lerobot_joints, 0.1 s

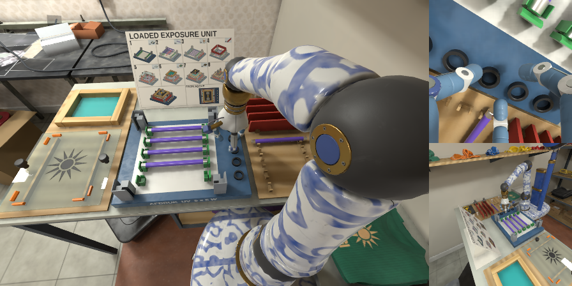R joints 39 0 48 120 2 60 9, 391 61 81, 0 3 -100, 100 0 0, 46, tips 0 -31 147, 27 15 147, -27 16 147. Torso joints 364. Base. Head -5 53. Camera 14 145 580, 60 -5 -80, -9 -100 0
{"j1.pos": 38.6, "j2.pos": 0.2, "j3.pos": 47.9, "j4.pos": 119.6, "j5.pos": 1.6, "j6.pos": 60.2, "j7.pos": 8.6, "grip.pos": 33, "thumb_x.pos": 0.0, "thumb_y.pos": -31.0, "thumb_z.pos": 146.8, "index_x.pos": 27.1, "index_y.pos": 15.4, "index_z.pos": 146.5, "middle_x.pos": -27.0, "middle_y.pos": 15.6, "middle_z.pos": 146.8, "t1.pos": 364.1, "forward.pos": 0.0, "left.pos": 0.0, "turn_left.pos": 0.0, "pan.pos": -4.9, "tilt.pos": 53.1}

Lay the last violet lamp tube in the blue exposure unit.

{"j1.pos": 41.6, "j2.pos": 2.4, "j3.pos": 43.8, "j4.pos": 118.6, "j5.pos": -0.3, "j6.pos": 59.6, "j7.pos": 2.4, "grip.pos": 33, "thumb_x.pos": 0.0, "thumb_y.pos": -31.5, "thumb_z.pos": 146.5, "index_x.pos": 27.0, "index_y.pos": 15.5, "index_z.pos": 146.6, "middle_x.pos": -27.4, "middle_y.pos": 15.7, "middle_z.pos": 146.8, "t1.pos": 364.1, "forward.pos": -0.1, "left.pos": 0.1, "turn_left.pos": 0.0, "pan.pos": -5.1, "tilt.pos": 53.0}
